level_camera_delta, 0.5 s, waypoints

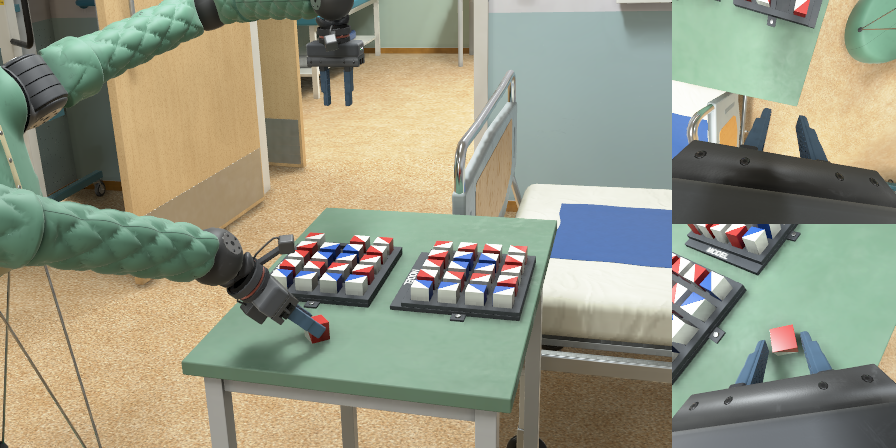R -79 665 1339, 64 71 29, 41 0 -91, 46. L -18 423 1892, 0 100 0, -95 0 31, 36. Camera 695, -2 35 94, 100 5 0

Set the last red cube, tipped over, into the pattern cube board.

R499506500501500500479 L500500500
